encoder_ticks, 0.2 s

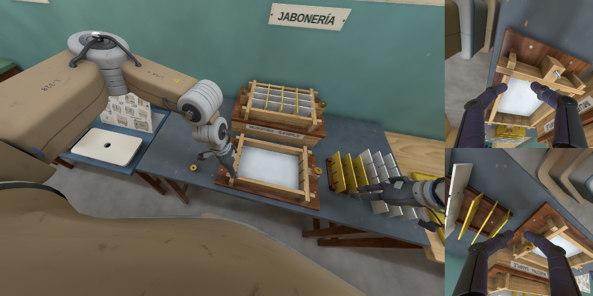R joints 66 79 -73 128 -67 -12 9, 330 -364 132, 28 20 -94, -58 82 0, 16, tips 0 -16 146, 0 16 147. L joints 89 13 -104 112 -62 -17 29, 327 38 107, 13 -28 -95, 92 40 1, 40, tips 0 29 146, 0 -28 147. Torso joints 588. Base. Head 15 57. Camera 84 15 604, 52 14 -84, 26 -97 0
2795,2945,1219,3502,1282,1910,2154,16,0,-16,146,0,16,147,3057,2192,865,3324,1345,1856,2378,40,0,29,146,0,-28,147,588,0,0,2048,2218,2697

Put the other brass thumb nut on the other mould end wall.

2795,2946,1219,3502,1282,1910,2153,16,0,-16,146,0,16,147,3034,2304,842,3380,1374,1833,2294,40,0,29,146,0,-28,147,588,0,0,2048,2218,2697
